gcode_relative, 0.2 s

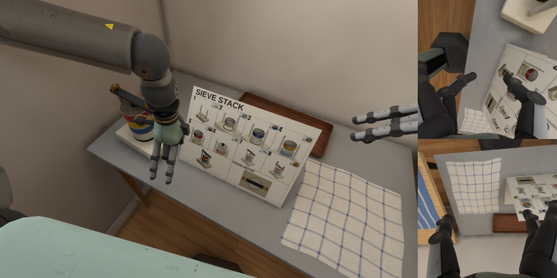R 403 -298 393, 1 0 -100, 24 97 0, 126, tips 0 -76 145, 23 103 129, 0 74 146, -23 103 129. L 426 194 194, 1 0 -100, 100 -5 1, 50, tips 0 39 145, 23 -102 129, 0 -28 147, -23 -102 129. Base. Camera 126 17 688, 59 14 -80, 24 -97 0

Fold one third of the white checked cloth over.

T2 G91 G1 X-35.5 Y-23.3 Z-33.4 A0.3 B0.4 C1.3 S37.7
T2 M100 (thumb) 0.0 -6.7 0.1
